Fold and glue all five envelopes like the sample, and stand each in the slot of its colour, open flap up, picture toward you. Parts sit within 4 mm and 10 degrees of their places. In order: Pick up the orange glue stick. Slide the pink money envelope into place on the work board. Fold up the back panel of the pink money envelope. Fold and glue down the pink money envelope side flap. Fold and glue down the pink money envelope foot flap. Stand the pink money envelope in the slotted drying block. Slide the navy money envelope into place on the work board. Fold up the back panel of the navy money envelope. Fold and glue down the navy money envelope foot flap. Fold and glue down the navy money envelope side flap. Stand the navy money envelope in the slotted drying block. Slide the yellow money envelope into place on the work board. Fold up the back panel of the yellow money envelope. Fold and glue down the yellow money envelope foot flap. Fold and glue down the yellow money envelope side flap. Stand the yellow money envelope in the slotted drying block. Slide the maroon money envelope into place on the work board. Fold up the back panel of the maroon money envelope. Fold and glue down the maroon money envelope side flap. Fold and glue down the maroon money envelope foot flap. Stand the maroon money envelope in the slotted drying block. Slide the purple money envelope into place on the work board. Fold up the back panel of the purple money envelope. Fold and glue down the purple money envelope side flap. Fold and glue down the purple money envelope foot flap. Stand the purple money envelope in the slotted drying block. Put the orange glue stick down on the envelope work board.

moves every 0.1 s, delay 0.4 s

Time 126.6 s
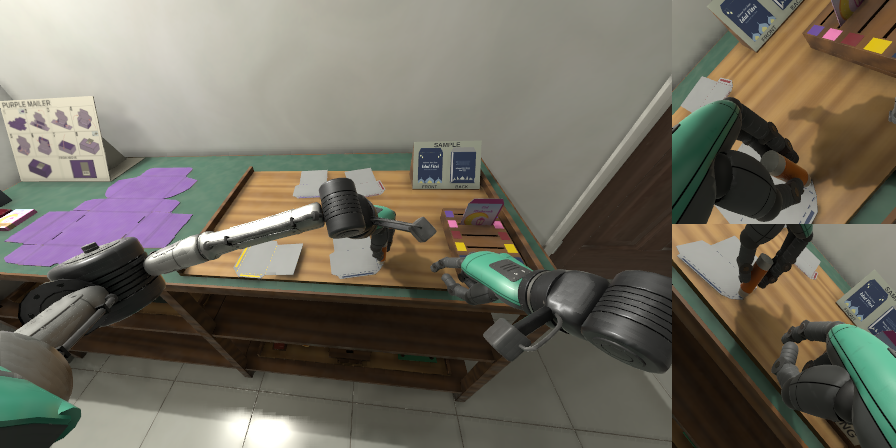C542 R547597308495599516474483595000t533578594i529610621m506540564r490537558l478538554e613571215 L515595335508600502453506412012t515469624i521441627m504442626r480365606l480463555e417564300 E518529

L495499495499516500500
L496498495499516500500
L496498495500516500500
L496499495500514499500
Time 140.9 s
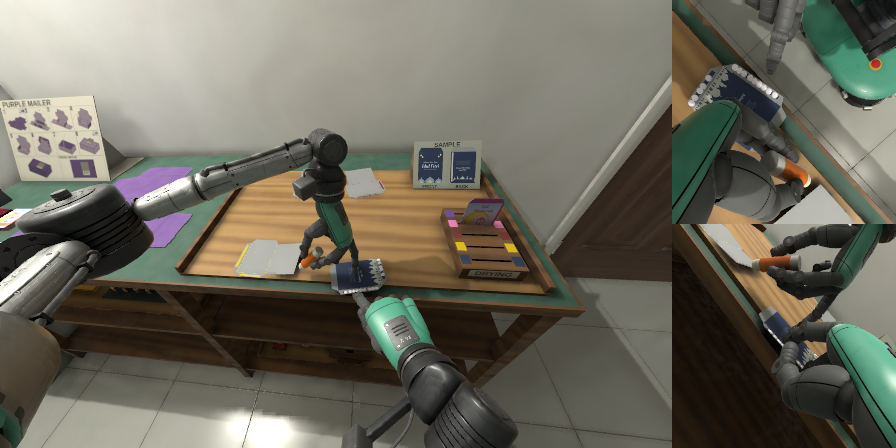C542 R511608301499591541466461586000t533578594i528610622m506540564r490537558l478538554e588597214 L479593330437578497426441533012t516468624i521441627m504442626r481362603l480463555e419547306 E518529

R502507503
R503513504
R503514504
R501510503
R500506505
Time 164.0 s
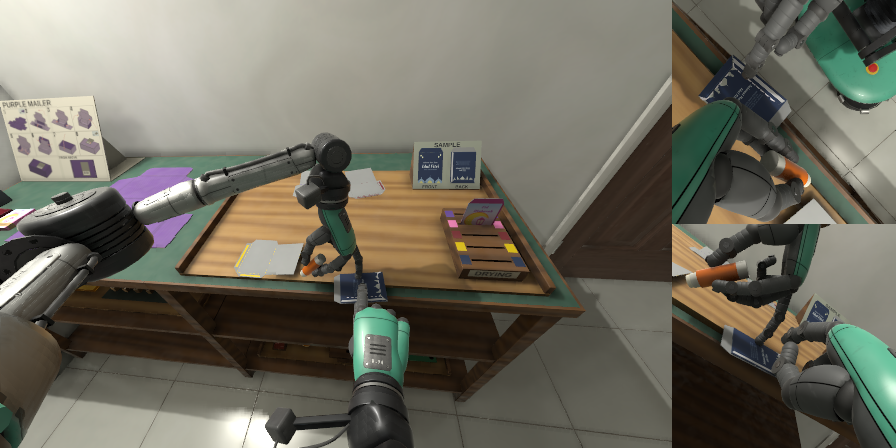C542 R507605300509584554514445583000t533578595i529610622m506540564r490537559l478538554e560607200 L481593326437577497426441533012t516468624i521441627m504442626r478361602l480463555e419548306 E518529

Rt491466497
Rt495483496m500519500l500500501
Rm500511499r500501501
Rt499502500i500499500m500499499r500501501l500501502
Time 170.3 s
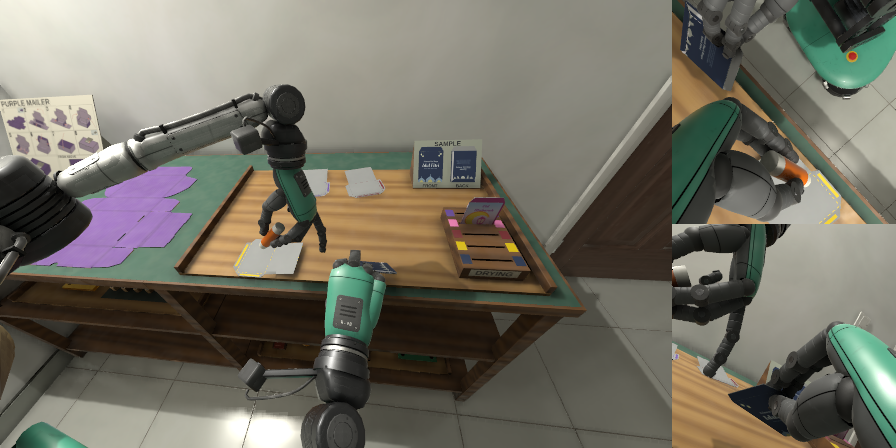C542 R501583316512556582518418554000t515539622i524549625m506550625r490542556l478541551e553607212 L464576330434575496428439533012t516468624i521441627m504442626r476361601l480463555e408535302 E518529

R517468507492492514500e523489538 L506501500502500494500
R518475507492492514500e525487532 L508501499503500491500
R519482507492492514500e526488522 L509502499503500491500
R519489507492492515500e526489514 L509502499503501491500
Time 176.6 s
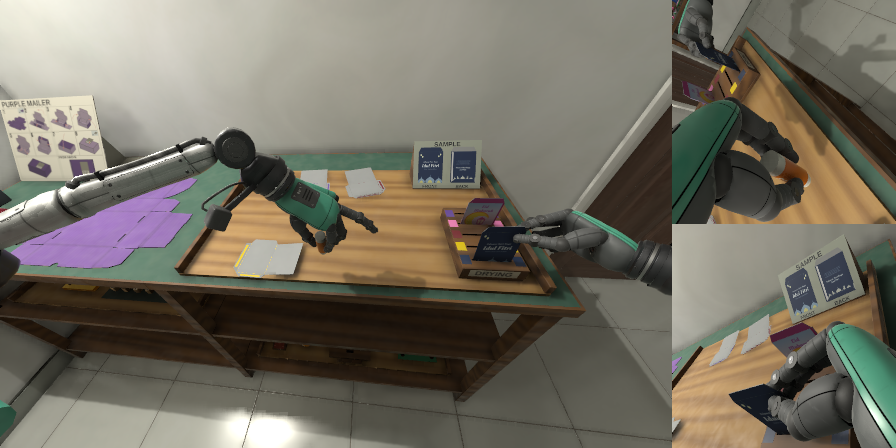C542 R577583328406526520520497598000t515538623i524548625m506549624r490542556l478541551e579599225 L486583330500598522404494527012t516468624i521441627m504442626r476361601l480463555e391541288 E518529

hold
hold
Rt499496499i500499500m500499500l501500500
Rt498482499i500499500
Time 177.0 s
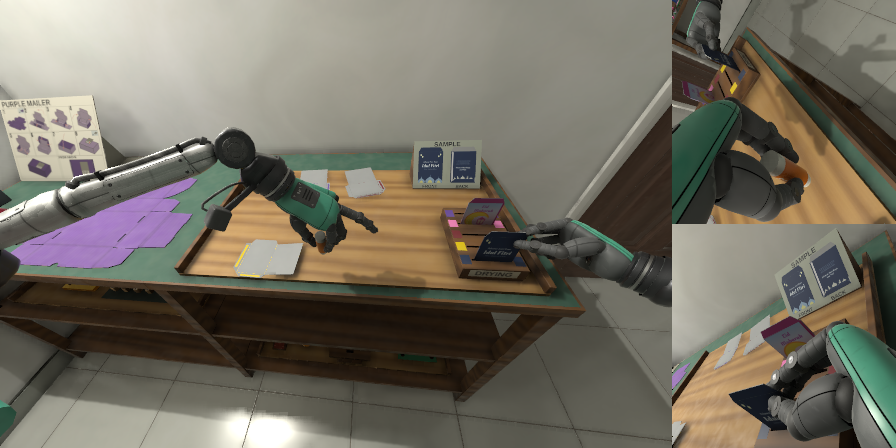C542 R578586327404521520520498598000t515538623i524548625m506549624r490542556l478541551e578600225 L486583330500598522404494527012t516468624i521441627m504442626r476361601l480463555e391541288 E518529

Rt499483499i500499500m500499500
Rt499486498
Rt500497501i500501500
Rt500504502
Rt500506503
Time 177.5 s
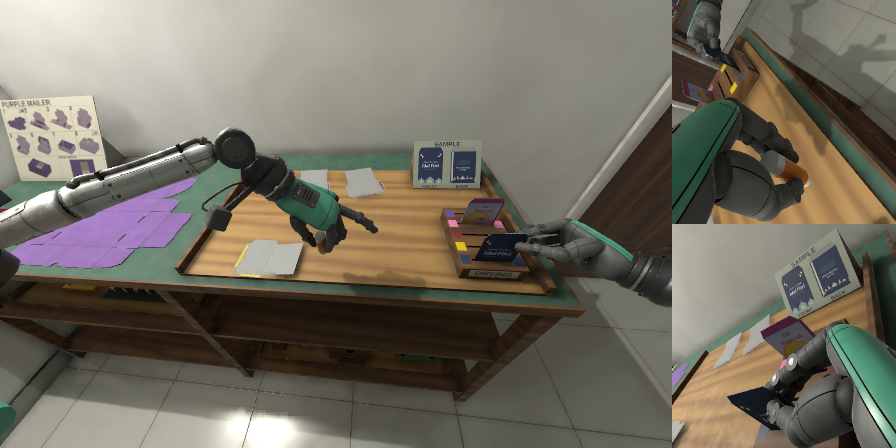C542 R578586327404521520520498598004t514530622i524548625m506549624r490542556l478541551e578600225 L486583330500598522404494527012t516468624i521441627m504442626r476361601l480463555e391541288 E518529

hold
Rt500503501
hold
hold
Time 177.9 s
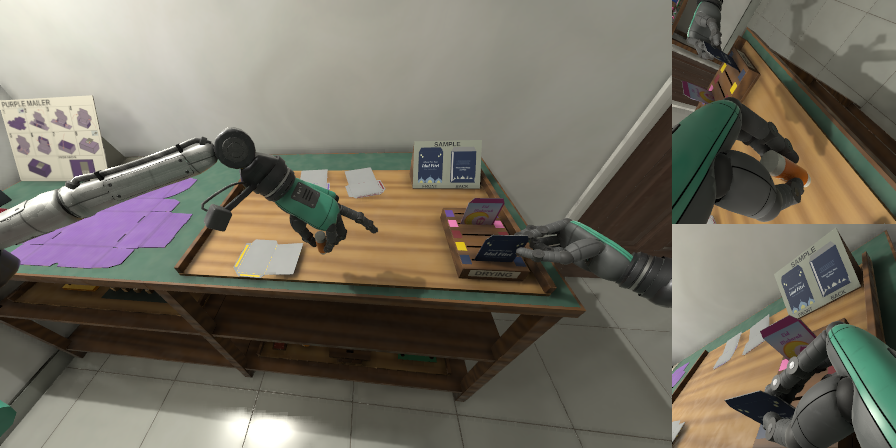C542 R578586327404521520520498598009t514524623i523545624m506549624r490542556l478541551e578600225 L486583330500598522404494527012t516468624i521441627m504442626r476361601l480463555e391541288 E518529

hold
R502499500 L488498493496495503500
R505499501 L476497487492490506500
R508498500 L471496484490488508500
R511496499 L471496484490488509500
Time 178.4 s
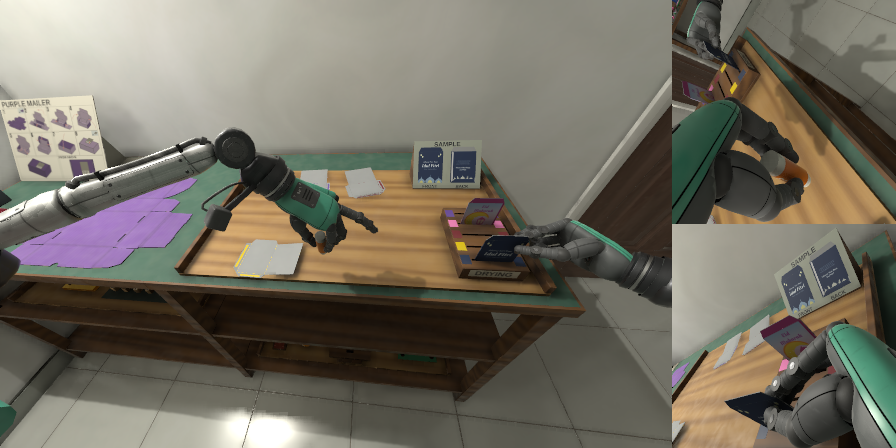C542 R578586327404521520520498598005t514528625i522545624m506549624r490542556l478541551e578600225 L486583330500598522404494527012t516468624i521441627m504442626r476361601l480463555e391541288 E518529

R515491498 L471496485490488509500
R518484498 L471497485490488509500
R515470498 L471497484490488509500
R509459498 L471497484490488509500
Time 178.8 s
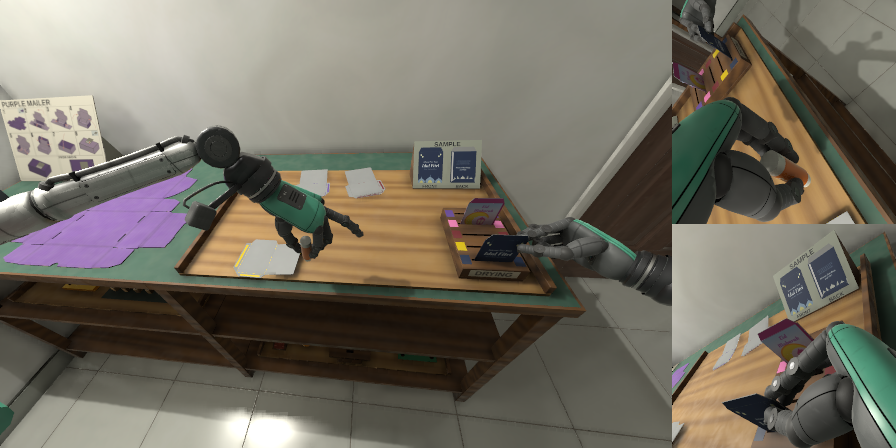C542 R580586328404521520520498598004t514528625i522545624m506549624r490542556l478541551e579599225 L477582325491599512402489517012t516468624i521441627m504442626r476361601l480463555e387539284 E518529

R498454500 L471497485490488509500
R490458501 L471497485490488509500
R491474501 L470497485490488509500
L470497485490488508500
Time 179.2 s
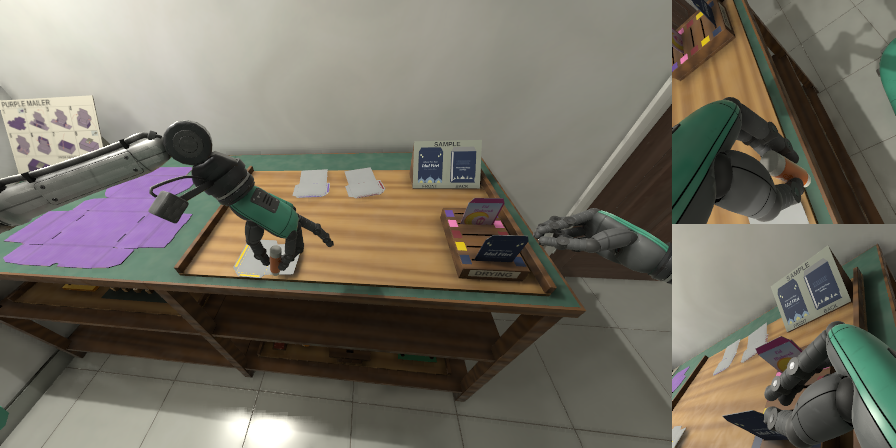C542 R587579327404521520520498598004t514528625i522545624m506549624r490542556l478541551e583596227 L464581318478597495402478501012t516468624i521441627m504442626r476361601l480463555e383537278 E518529

R500499500 L471497485490488508500
L471498485490488509500
L470498485490488509500
L472498486490489508500
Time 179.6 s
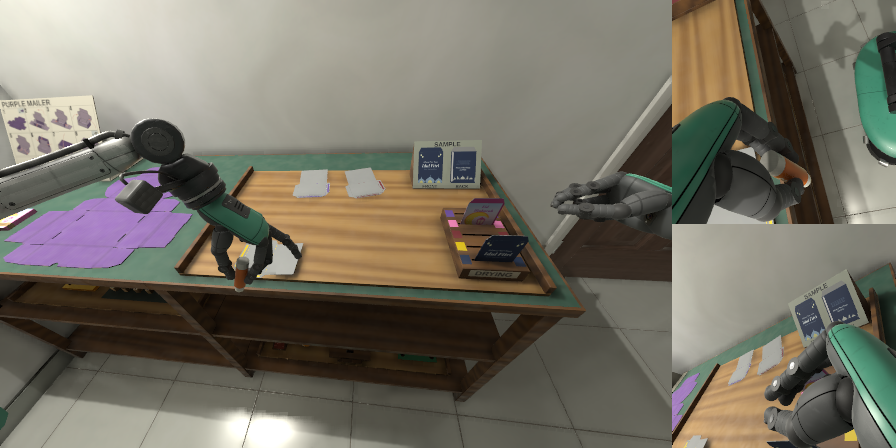C542 R585562327404521520520498598004t514528625i522545624m506549624r490542556l478541551e587593230 L452579310469592477407465488012t516468624i521441627m504442626r476361601l480463555e379534271 E518529

L482498491494493505500
hold
L500499500500500501500
hold
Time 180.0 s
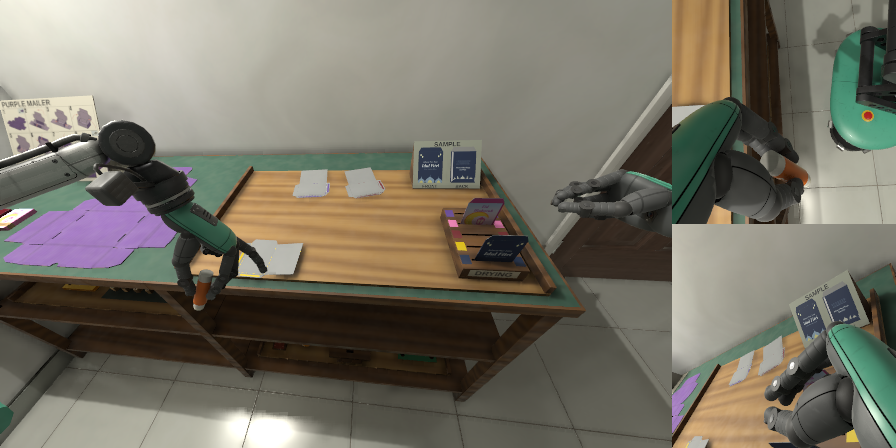C542 R585562327404521520520498598004t514528625i522545624m506549624r490542556l478541551e586593230 L439578303464583458415452478012t516468624i521441627m504442626r476361601l480463555e376532263 E518529

Rt501500500i501505502 L500500500
Rt515506500i505519505m500506502r500499501
Rt539523492i509553502m501533509r500495514l501498505
Rt550542477i509578486m501567502r499510549l500499529
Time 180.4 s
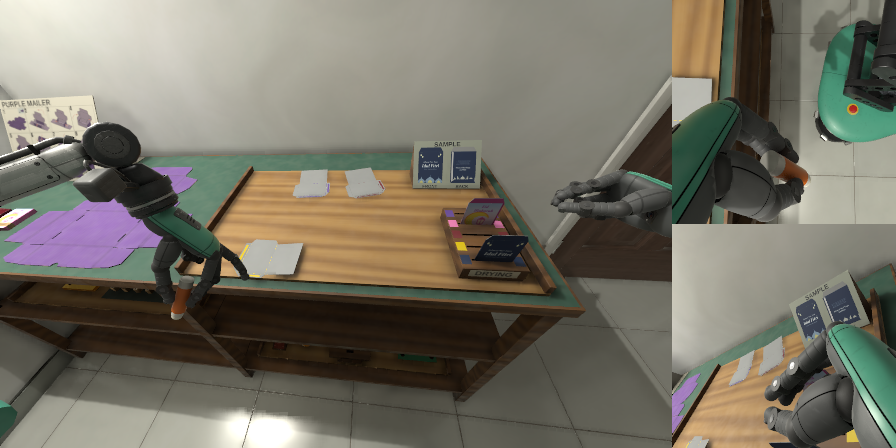C542 R585562327404521520520498598004t514528625i522545624m506549624r490542556l478541551e586593230 L434577301463579451419447475012t516468624i521441627m504442626r476361601l480463555e375531260 E518529

Rt538555462i501577470m499590480r494559562l491528551
Rt506557456i497552470m498566476r492604528l480572537
Ri495523481m498535479r494589499l478581507
Rt489518485i497505495m499511491l487548491
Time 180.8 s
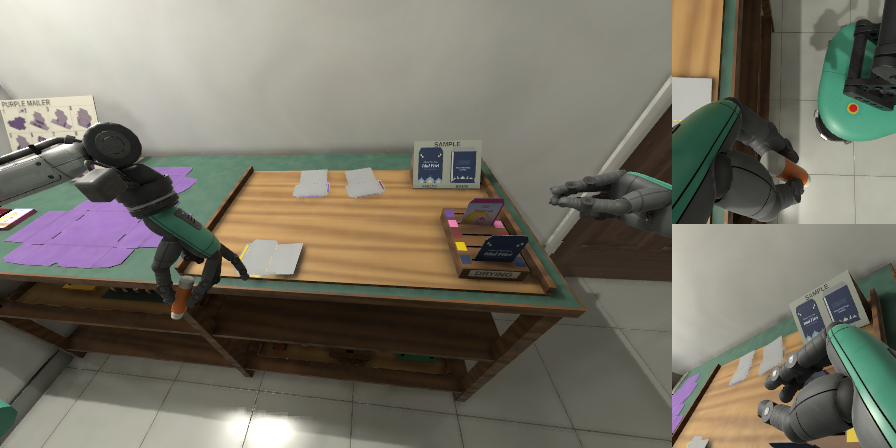C542 R585562327404521520520498598013t530534625i527564629m506557628r490540559l479541552e586593230 L434578301463579451419447476012t516468624i521441627m504442626r476361601l480463555e375531260 E518529

Rt494504498i499499501m499498502r500511491
Rt496493509i501489510m499450519r502478512l501494504
Rt490486516i502480516m500402498r505424510l508458511
Rt481480517i502475517m501403457r507401473l517427488
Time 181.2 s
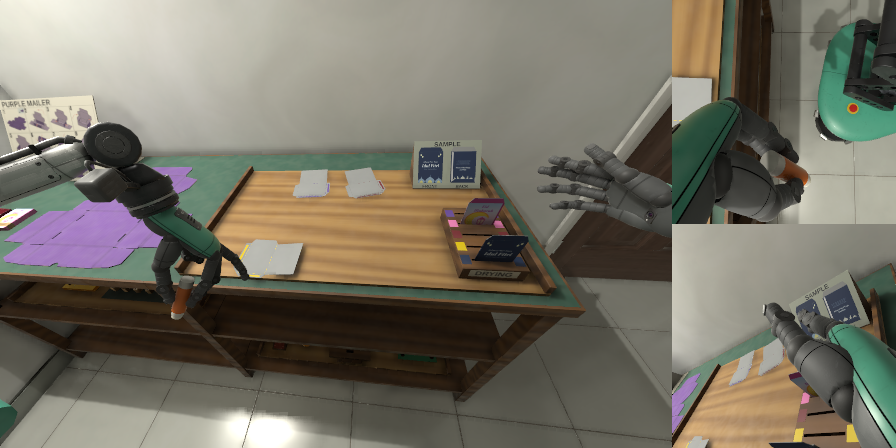C542 R585562327404521520520498598030t564598578i528640601m505645610r483628611l461601601e586593230 L434578301463579451419447476012t516468624i521441627m504442626r476361601l480463555e375531260 E518529

Rt480483510i502484510m502442441r506427445l517433459
Rt484490504i501489505r503472445l515466452
Rt493495501i500494502m500499487
Rt498497501m500500494
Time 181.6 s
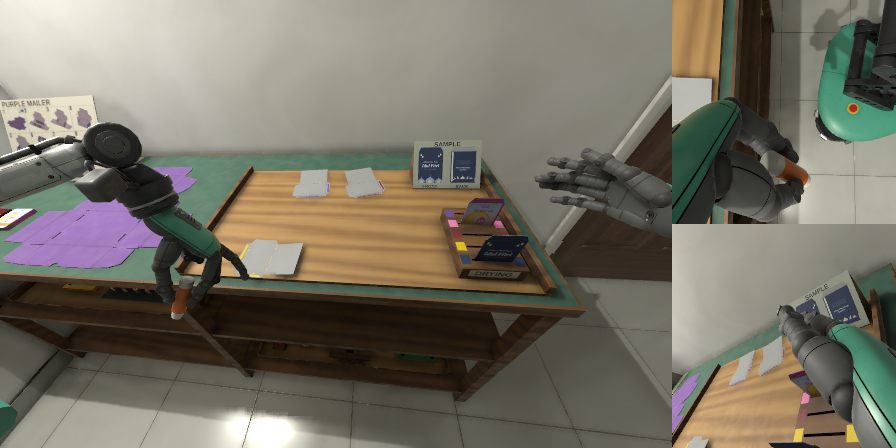C542 R585562327404521520520498598003t554596584i528631609m504597627r485610618l461603600e586593230 L434578301463579451419447476012t516468624i521441627m504442626r476361601l480463555e375531260 E518529

R497500500501500499500m500501495l500500497
R479500501503497493500
R459500503506495487500
R449500503508493484500
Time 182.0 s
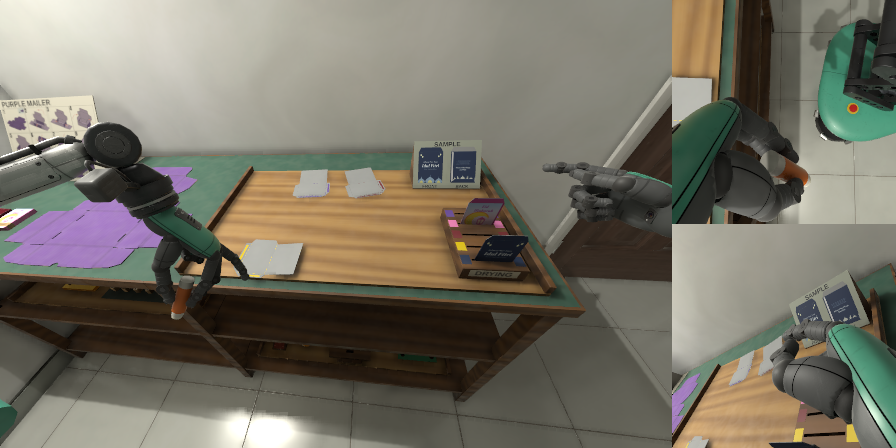C542 R585562327404521520520498598000t533580594i529612620m506539569r490537561l478537557e586593230 L434578301463579451419447476012t516468624i521441627m504442626r476361601l480463555e375531260 E518529

R447500503508493483500
R448500503507493483500
R448500503507493483500e490501508
R448500503508493484500
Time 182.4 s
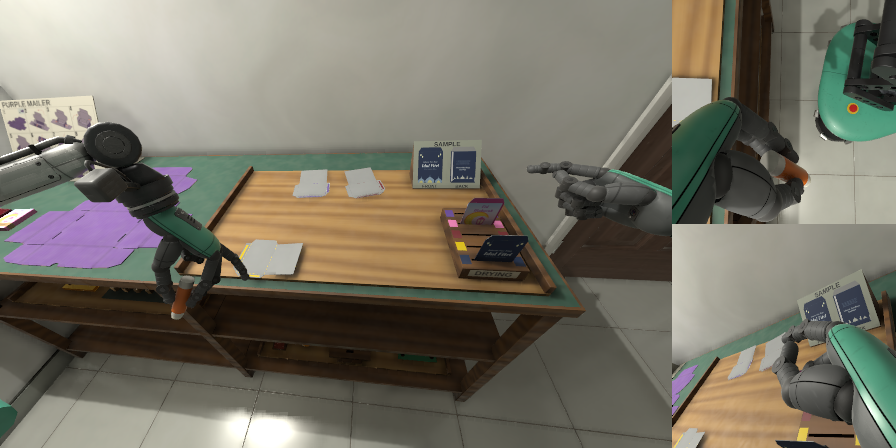C542 R576563328406529518516492598000t533578595i529610621m506540564r490537559l478537555e585594230 L434578301463579451419447476012t516468624i521441627m504442626r476361601l480463555e375531260 E518529

R448500503508494484500
R448501503508494483500
R448500502508493483500
R448501502508493484500
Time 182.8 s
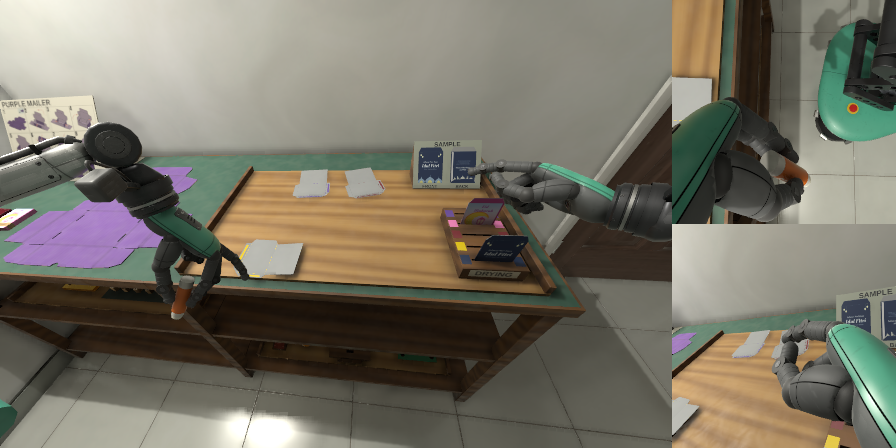C542 R554564329415551512502479598000t533578595i529610621m506540564r490537559l478537555e581595233 L434578301463579451419447476012t516468624i521441627m504442626r476361601l480463555e375531260 E518529

R447503502507494484500
R446507503507494484500e498490519
R445511503507494484500e499488519
R446516502507494486500e499487519
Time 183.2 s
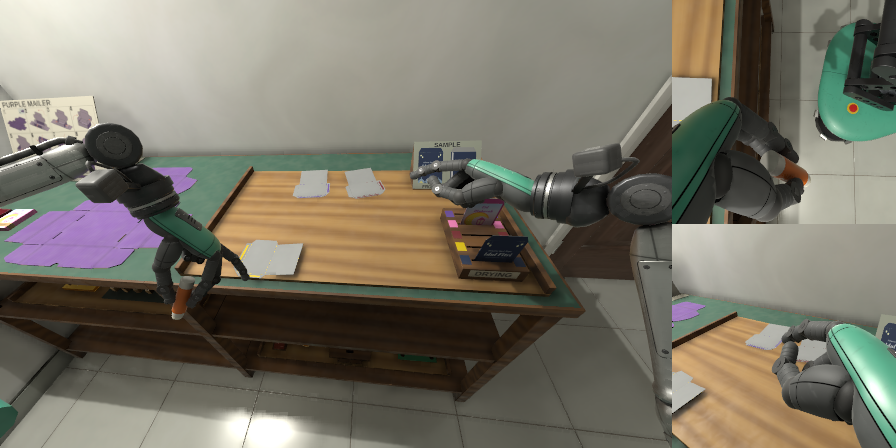C542 R533565331428569511486469594000t533578595i529610621m506540564r490537559l478537555e578594238 L434578301463579451419447476012t516468624i521441627m504442626r476361601l480463555e375531260 E518529

R447519502507495487500e499485519
R449524502506495488500e501482520
R451527502505496490500e494484520
R452530502504496491500
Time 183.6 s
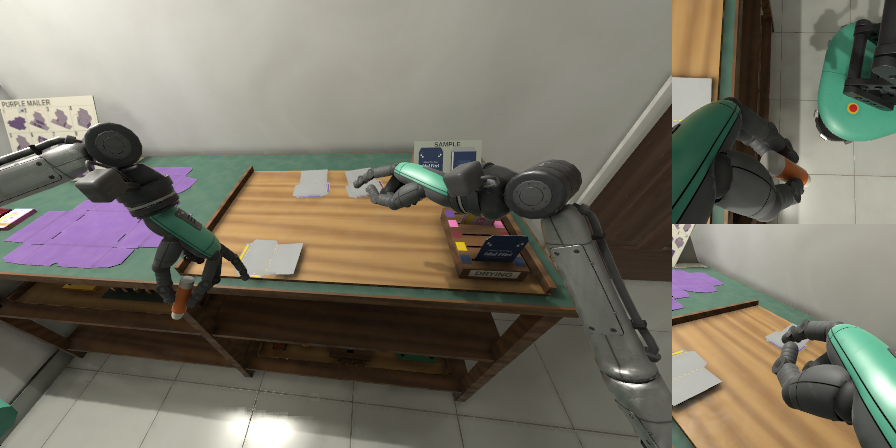C542 R510569332446583513469466589000t533578595i529610621m506540564r490537559l478537555e576590246 L434578301463579451419447476012t516468624i521441627m504442626r476361601l480463555e375531260 E518529

R452530503504496491500
R452529503505496490500
R452530502505496490500e466496512
R451530502505497491500e471487517
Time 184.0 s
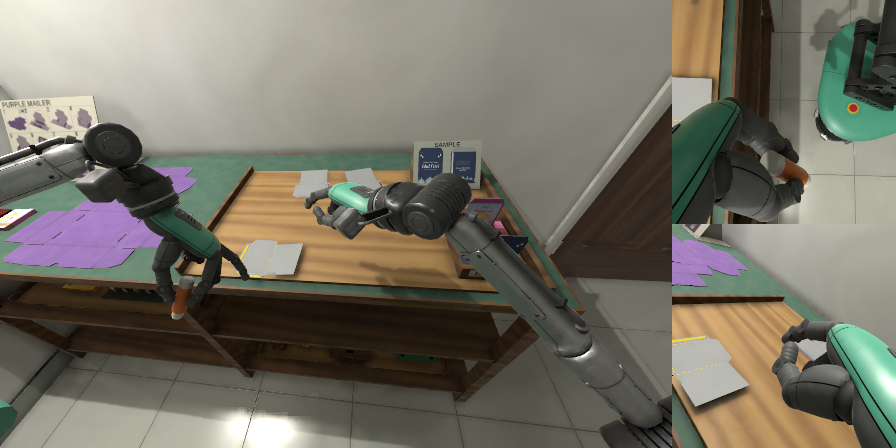C542 R489579334461590517456465583000t533578595i529610621m506540564r490537559l478537555e575583255 L434578301463579451419447476012t516468624i521441627m504442626r476361601l480463555e375531260 E518529

R455528502504497491500e475479520
R473518502503498494500e485484514
R491506501e495493505
hold
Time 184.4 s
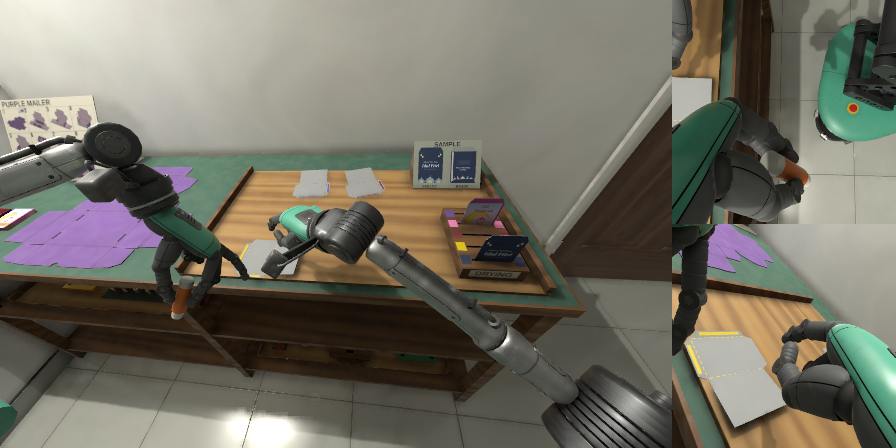C542 R469592335473594521446467577000t533578595i529610621m506540564r490537559l478537555e561582260 L434578301463579451419447476012t516468624i521441627m504442626r476361601l480463555e375531260 E518529

hold
hold
hold
Lr508503505
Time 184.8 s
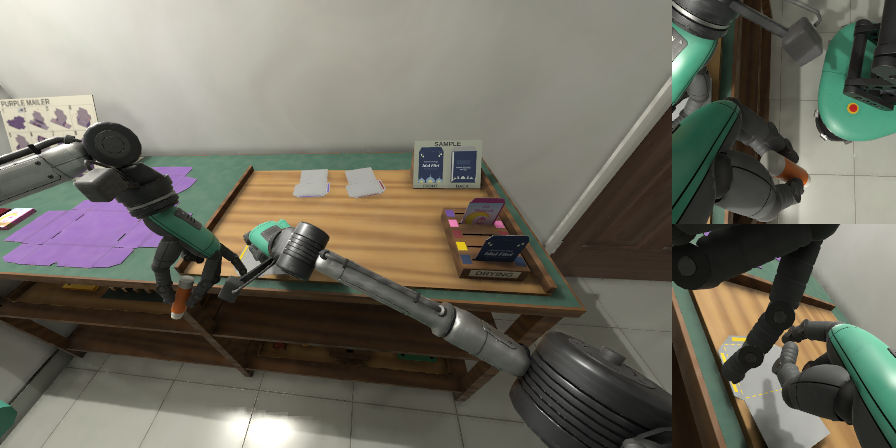C542 R456599335481595525440469574000t533578595i529610621m506540564r490537559l478537555e554576266 L434578300463579451419447476012t516468624i521441627m504442626r476361601l480463555e375531260 E518529

hold
hold
hold
hold
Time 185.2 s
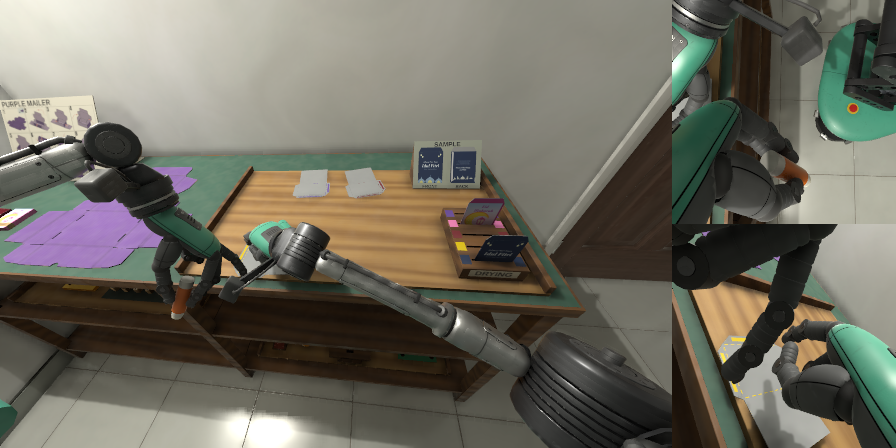C542 R456599336481595525441469574000t533578595i529610621m506540564r490537559l478537555e554576266 L434578301463579451419447476012t516468624i521441627m504442626r476361601l480463555e375531260 E518529

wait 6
L500499500
hold
hold
hold
R501513501e504496502
R501525501e507493504
R502526501e507492505
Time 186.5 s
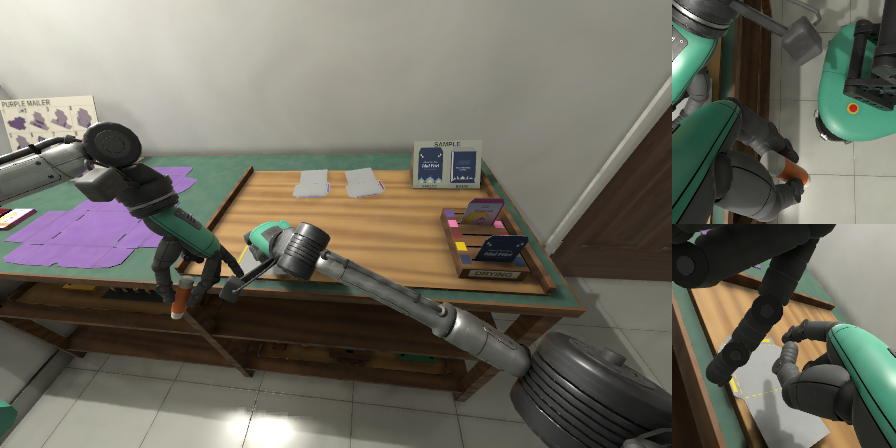C542 R456599336481595525441469574000t533578595i529610621m506540564r490537559l478537555e554576266 L434577301463579451419447476012t516468624i521441627m504442626r484364606l480463555e375531260 E518529

R501520500e505493504
R501514500e502497502
R500511499
R500506499
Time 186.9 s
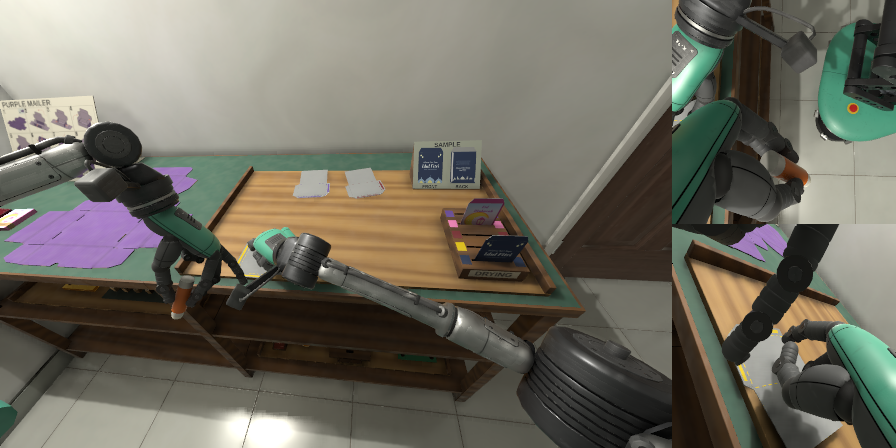C542 R456606336481595525441469574000t533578595i529610621m506540564r490537559l478537555e556574267 L434578301463579451419447476012t516468624i521441627m504442626r484364606l480463555e375531260 E518529

R503503499499500500500 L501499502500501500500
R518502498497500499500i500498501 L505501513500507501500
R535501497497500497500 L509503525501513502500
R546500497496500497500 L512504531501517502500
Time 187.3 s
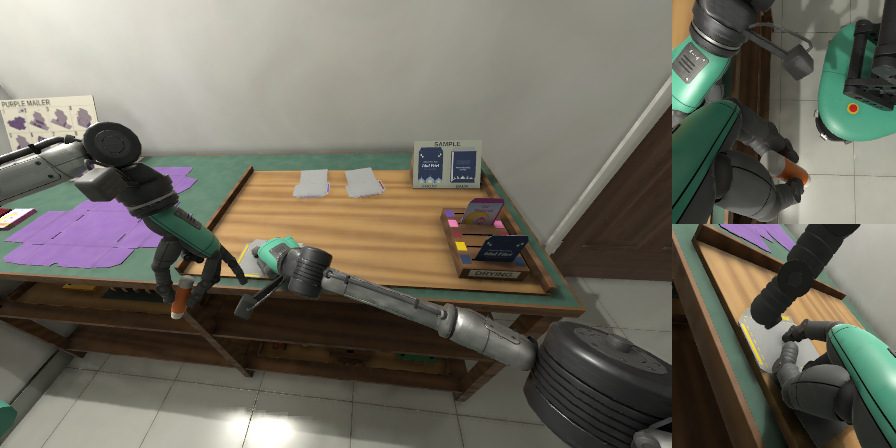C542 R457611336480595525441468574000t533578595i529612620m506540564r490537559l478537555e557573268 L434577301463579451419447476012t516468624i521441627m504442626r484364606l480463555e375531260 E518529

R547500497496500497500i499495502 L512504532501517502500
R547500496496500497500i498494503e537490493 L511504531501517502500e521507534
R546500495496501496500i498493503e536488492 L510504531502517502500
R546500495495501496500 L510503531502518503500
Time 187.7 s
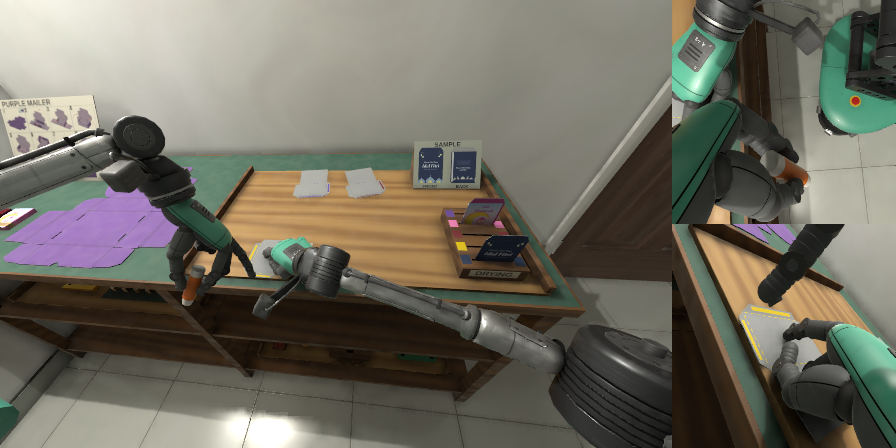C542 R466611335481596523440471575000t533578595i530614619m506540564r490537559l478537555e563573266 L436578308456579457417446485012t516468624i521441627m504442626r484364606l480463555e378534268 E518529

R546500496495500496500i498491504 L510504531502518503500
R547500496495500497500 L510504531502517502500
R544501496495500497500i497490504 L510504531502517502500
R528502497i497489504 L510504531502517502500
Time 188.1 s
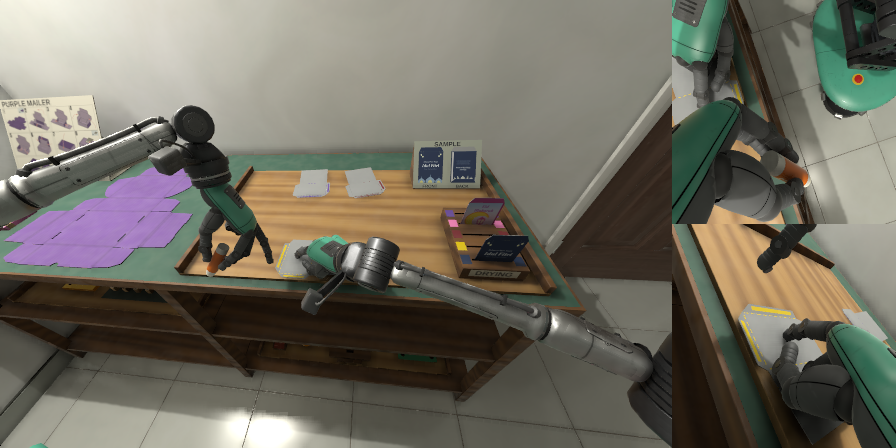C542 R485610333485597519440475576000t533578595i530614620m506540564r490537559l478537555e579570263 L440580322444578471418443506012t516468624i521441627m504442626r484364606l480463555e386537283 E518529

R512502499 L509504529502516502500
Ri497489503 L505502518501510501500
hold
L500499500501501500500
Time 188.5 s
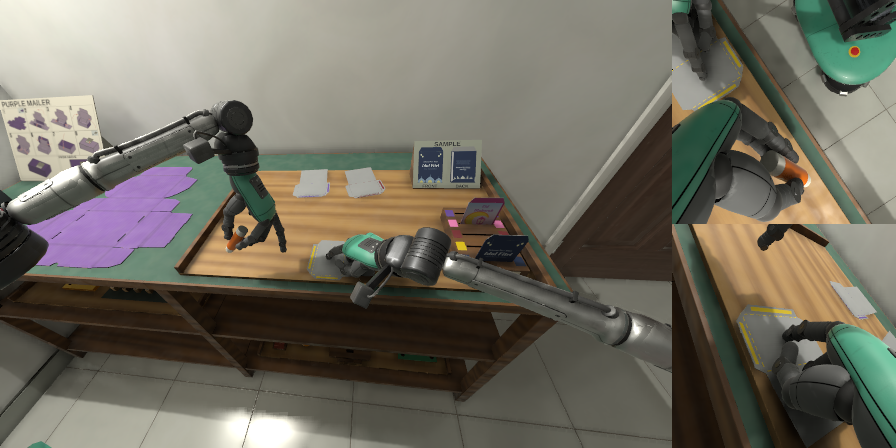C542 R502609331487598514439481577000t533578595i530613620m506540564r490537559l478537555e592566257 L444581336436576487424440525012t516468624i521441627m504442626r484364606l480463555e397540294 E518529

Ri498491503
R502502500i499491503 L501500500
R501494500
R502485498499501498500 L503500500
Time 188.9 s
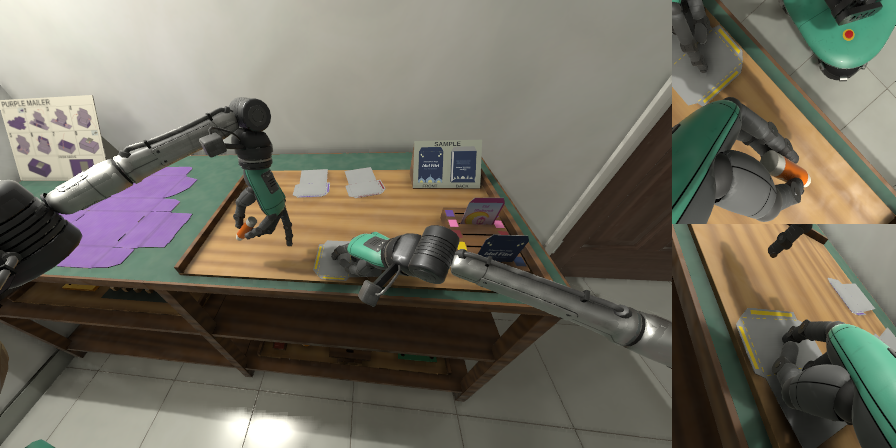C542 R504609331487598514439481577000t533578595i528610621m506540564r490537559l478537555e594565256 L446582342434575496428439533012t516468624i521441627m504442626r484364606l480463555e403540299 E518529

R510480486498504497500 L516502498
R521481473497507496500i501504499e520488487 L532504497e518501511
R529488465496508496500i502507498e525489480 L540506495e524501514
R531495463496508496500i502507498e525492476 L541506495
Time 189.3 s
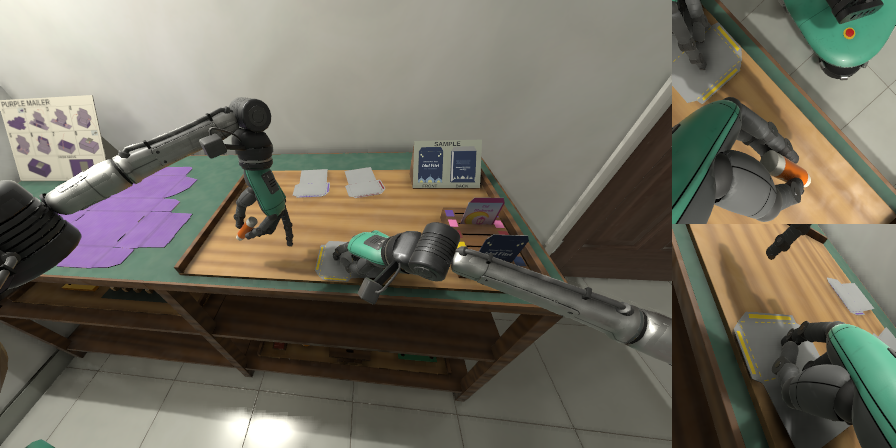C542 R504607331488598513439482577000t533578595i527604623m506540564r490537559l478537555e594564256 L446582342434575497428439533012t516468624i521441627m504442626r484364606l480463555e403540298 E518529

R530501462496509496500 L540507495
R528504465496508496500i500502499 L537507496
R518508479497505497500 L524512498
R507511493 L509516499
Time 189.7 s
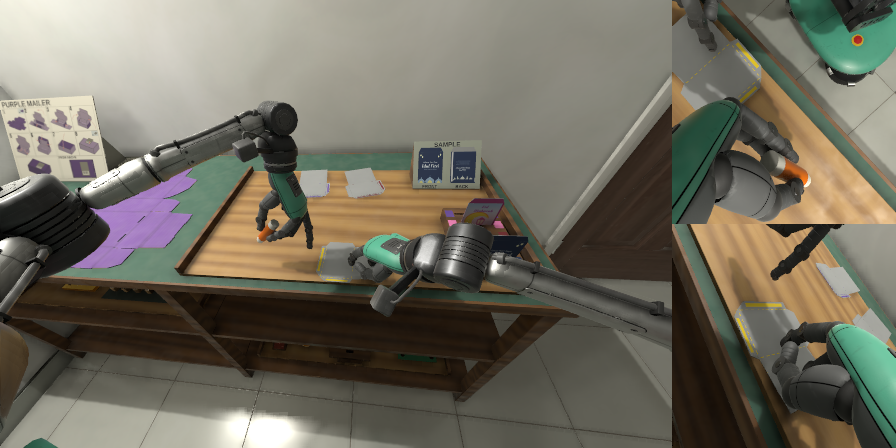C542 R513601320494599511446488583000t533578595i528607622m506540564r490537559l478537555e601560252 L459584341434575497428439533012t516468624i521441627m504442626r484364606l480463555e409541302 E518529

R500511501 L500517500
R499508503 L498514500
R501504507 L499507500
R503501512
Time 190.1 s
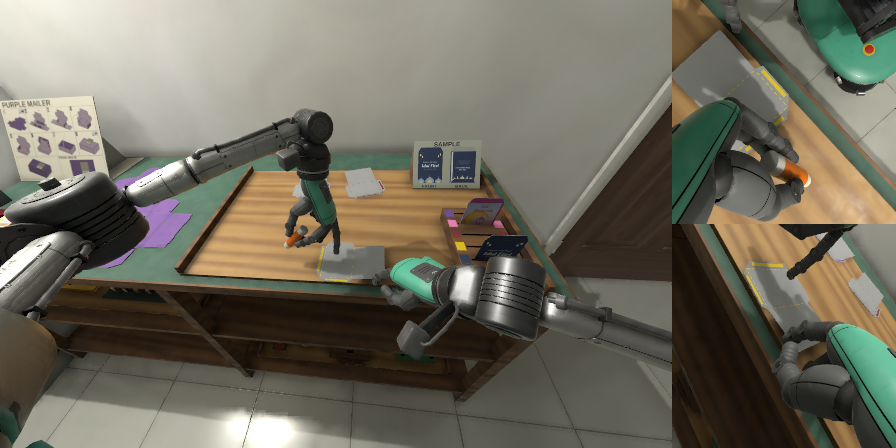C542 R523603309499600507454493588000t533578595i529610621m506540564r490537559l478537555e609560242 L472589340434575496428439533012t516468624i521441627m504442626r484364606l480463555e419543307 E518529

R507501522500499501500 L499503499r497500499
R510502529500497502500 Lr496500498
R511502531499496502500 Lr496499498
R509501530499497501500e495493511
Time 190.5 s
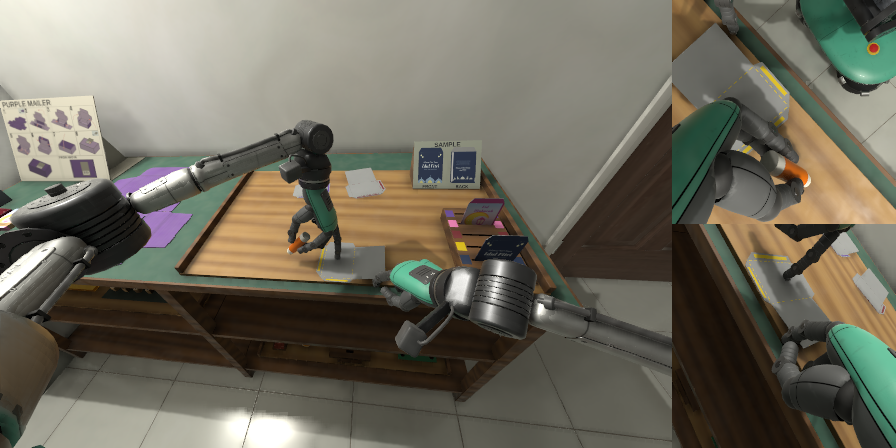C542 R523606311499600507454494588000t533578595i529610621m506540564r490537559l478537555e608561242 L472593341435576497427439532012t516468624i521441627m504442626r485364607l480463555e419545307 E518529

R505501530499497501500i499503499 Lr500498499
R503501530500496500500
R499501530500496500500
R497501530500497499500
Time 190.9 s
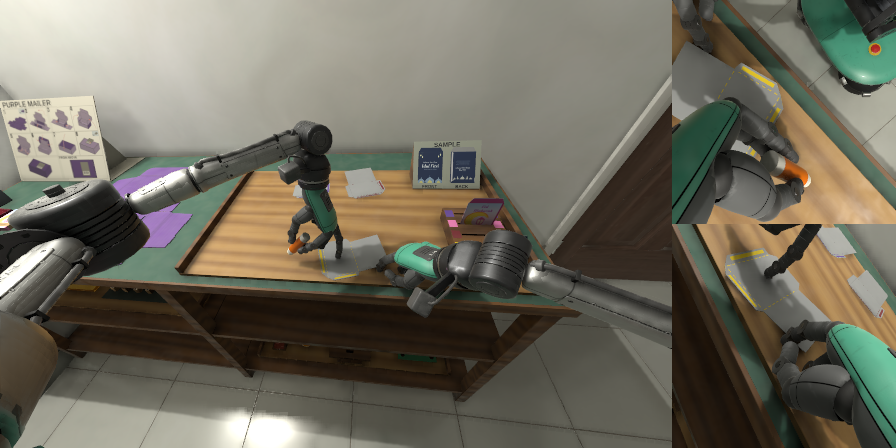C542 R527607322496600506450493586000t533578595i529608622m506540564r490537559l478537555e607560244 L472593340436577497427440532012t516468624i521441627m504442626r482364605l480463555e418546306 E518529

R494501529500497499500i500504499
R491501528500497500500
R487501526
R483501524
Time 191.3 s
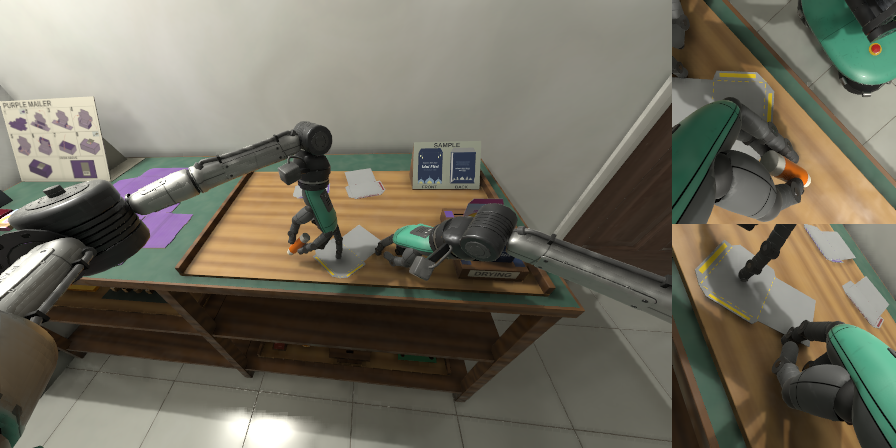C542 R527607335495600505445493583000t533578595i529608622m506540564r490537559l478537555e603558251 L472593341436577497427440532012t516468624i521441627m504442626r482364605l480463555e418546306 E518529

R480501521i500503499
R481501519501500499500e479496517
R487501511
R495501504i501503499
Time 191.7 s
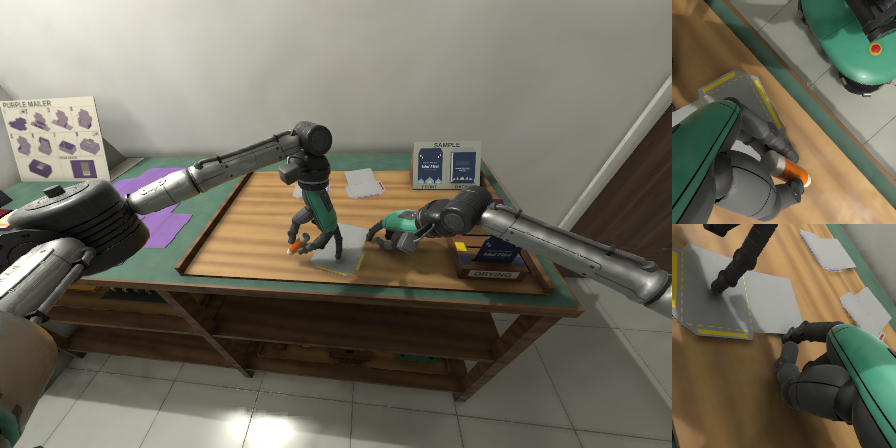C542 R523607346495600505442493581000t533578595i528610622m506540564r490537559l478537555e595558258 L472593341436577497427440532012t516468624i521441627m504442626r483364606l480463555e418546306 E518529

hold
Ri501500500
Ri501499500 L499502500
Ri501498500
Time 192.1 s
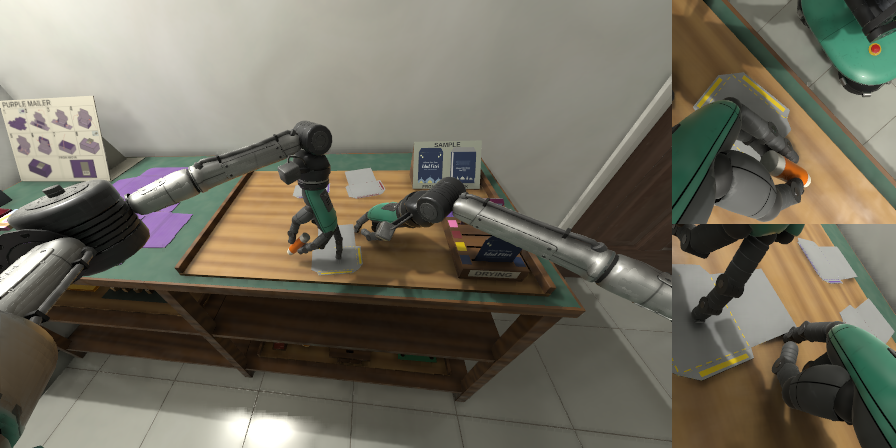C542 R517607352495600505442493581000t533578595i528612621m506540564r490537559l478537555e587557265 L472593340436577497427440532012t516468624i521441627m504442626r483363605l480463555e418546306 E518529

R503498501 L500497500
R509494501 L500487500
R513488494500502500500i500498501 L504483501501497500500r501501502
R513482480501505501500 L510488503503491495500
R513483468502507501500 L514494503504487492500
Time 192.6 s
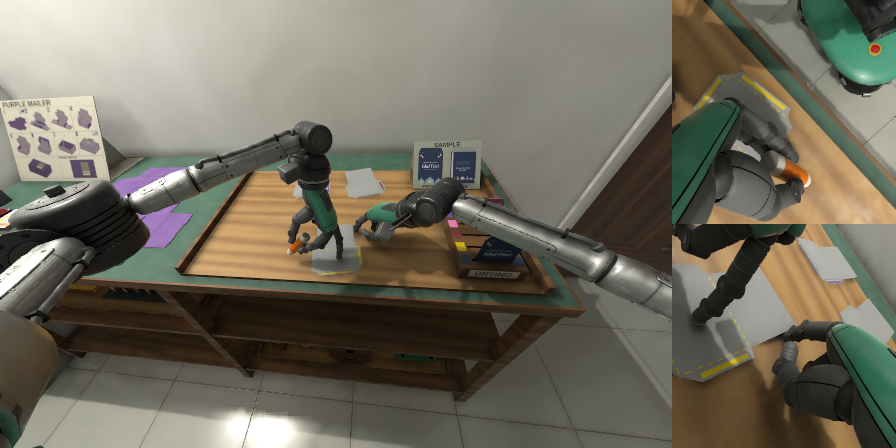C542 R517607352495600506442493581000t533578595i529613620m506540564r490537559l478537555e587557265 L472593340436577497427440532012t516468624i521441627m504442626r483362604l480463555e419546306 E518529

R513489461502509501500 L515497504505485491500
R514494457502510501500 L515497505506485490500
R515496456501510501500 L514497505506485490500e491498497
R515496455501509501500 L514497505505485490500
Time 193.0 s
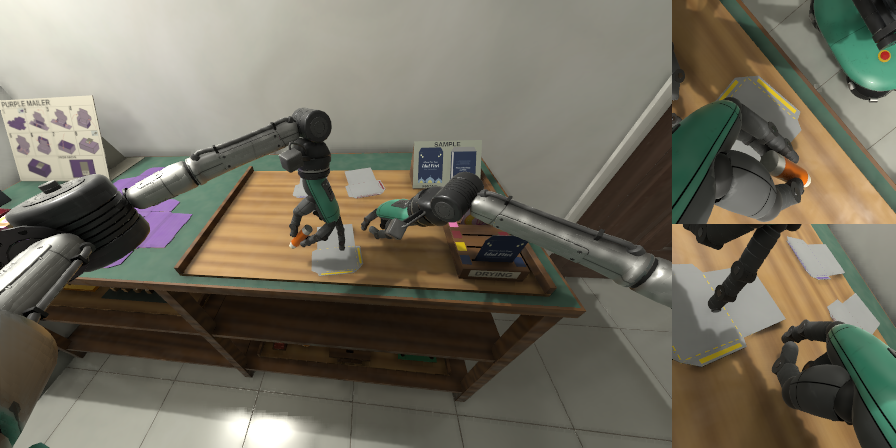C542 R522601347495600507446491584000t533578595i529610621m506540564r490537559l478537555e592556261 L475588341439579493422442525012t516468624i521441627m504442626r483363606l480463555e419544306 E518529

R514496455502509502500 L514497504505485490500
R515496456502510502500e521498465 L514497504505485490500
R515496456502510501500e519496465 L514498504505485490500
R511497465501508501500e513496473 L514498504506485490500
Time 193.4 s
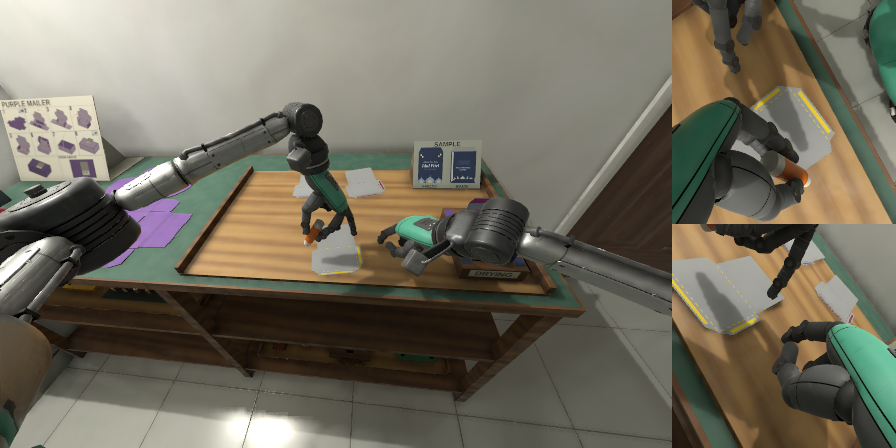C542 R528598329495599511458488590000t533578595i529610621m506540564r490537559l478537555e605557249 L482587343453587488412453502012t516468624i521441627m504442626r484363606l480463555e416544305 E518529

R505499483 L514497504506485491500
L514497504505486491500
R500501500 L514498504505486490500
R500500500 L515498504505485490500
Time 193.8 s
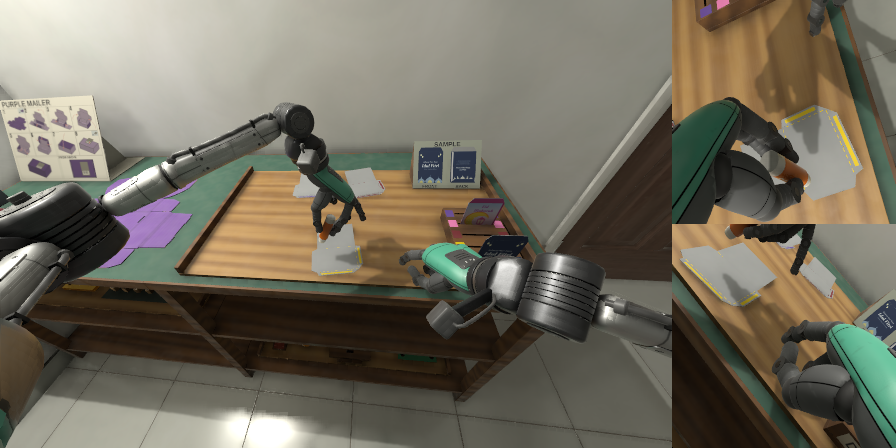C542 R534597311495599516472483594000t533578595i529610621m506540564r490537559l478537555e614556234 L488586345469594486408467479012t516468624i521441627m504442626r484363606l480463555e413545304 E518529

L514498503505485490500
L514498503506485490500
L514498503506485490500
L513505503505487491500
